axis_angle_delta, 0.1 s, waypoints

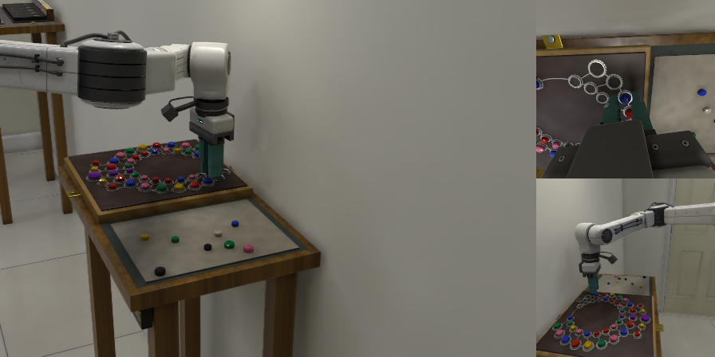R 869 -123 57, 0 0 -100, -9 -100 0, 21. Base. Camera 108 -1163 600, 61 69 -40, 76 -65 4

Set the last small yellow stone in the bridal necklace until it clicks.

position: -4.5 -2.0 1.2; rotation: 0.03 -0.23 0.97 0.3
base: 0.0 0.0 0.0
